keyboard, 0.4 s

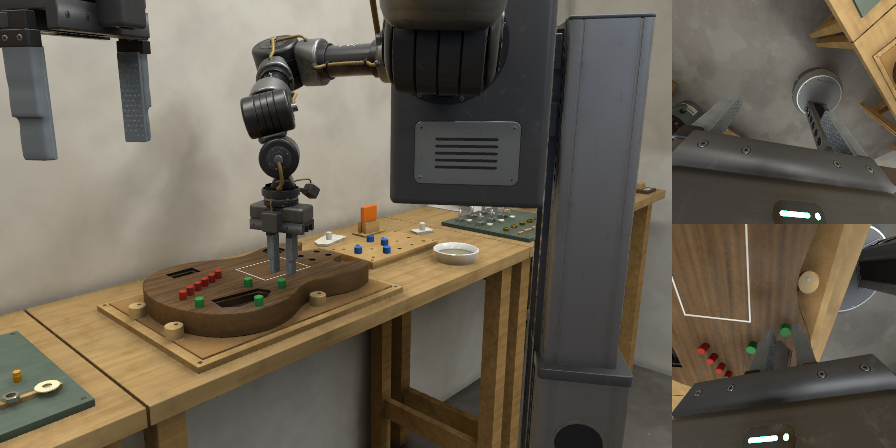R -103 343 1053, -1 100 0, 90 1 -43, 24. L -188 40 458, 0 100 0, 23 0 97, 110. Base. Camera 443, 0 24 97, 100 1 0

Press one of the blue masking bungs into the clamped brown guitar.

R> d35 r9 w79 q3 z12
